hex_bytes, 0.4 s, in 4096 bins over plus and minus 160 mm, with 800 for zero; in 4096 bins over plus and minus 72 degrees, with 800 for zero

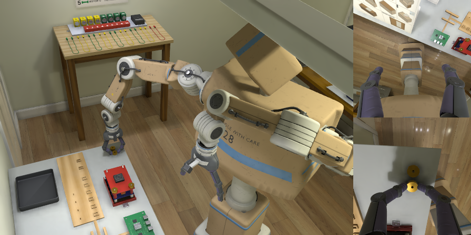R -240 1257 1285, 1 100 0, 91 -1 41, 20, tips 0 -18 145, 0 18 146. L 121 862 752, 0 100 0, -75 0 67, 126, tips 0 75 146, 0 -74 147. Base. Camera 2095, 3 62 78, 100 -5 0

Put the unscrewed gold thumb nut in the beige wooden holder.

7FD802817801809804F63800800800800800800800800800800800800000800800800800800800800800800
